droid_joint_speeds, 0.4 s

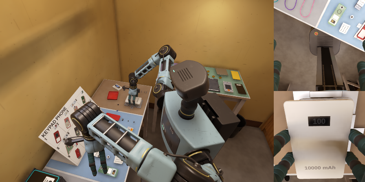R joints 42 129 -84 124 -82 47 -70, 198 -520 50, 1 0 -100, -44 -90 0, 71, tips 18 -44 131, 19 44 131, -19 44 131, -19 -43 131. L joints 148 19 -123 83 -36 92 -42, 440 85 394, 0 0 -100, 0 -100 0, 112, tips 19 66 131, 19 -66 131, -19 -66 131, -19 66 131. Torso joints 734. Base. Camera 356 395 965, -15 -73 -66, -98 20 0

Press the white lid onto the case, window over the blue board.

[-0.05, -0.10, -0.07, -0.06, -0.08, -0.10, 0.05, 0.49, 0.000, 0.000, 0.000, 0.000, 0.000, 0.000, 0.000, 0.000, 0.000, 0.000, 0.000, 0.000, 0.00, 0.00, 0.00, 0.00, 0.00, 0.00, 0.00, 0.00, 0.000, 0.000, 0.000, 0.000, 0.000, 0.000, 0.000, 0.000, 0.000, 0.000, 0.000, 0.000, 0.000, 0.000, 0.000, 0.000]
